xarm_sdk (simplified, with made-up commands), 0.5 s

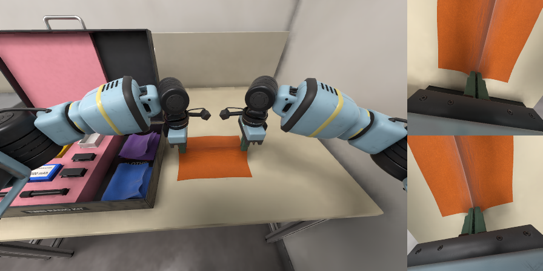R 536 -145 43, 1 1 -100, 100 4 1, 2. L 526 74 43, 1 -1 -100, -100 -5 -1, 2. Base. Head 0 45. Camera 218 0 419, 71 0 -71, 0 -100 0
right.set_servo_cartesian([535.8, -144.7, 43.3, 179.6, -0.4, 92.4])
right.set_gripper_position(18)
left.set_servo_cartesian([525.7, 74.1, 43.5, -179.4, -0.5, -87.0])
left.set_gripper_position(18)
base.move(0.0, 0.0, 0.0)
head.move(0.0, 45.1)

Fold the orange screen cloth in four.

right.set_servo_cartesian([538.9, -139.5, 101.9, 179.6, 0.1, 92.9])
right.set_gripper_position(8)
left.set_servo_cartesian([525.1, 79.4, 102.7, -179.8, 0.2, -86.4])
left.set_gripper_position(1)
base.move(0.1, 0.1, 0.0)
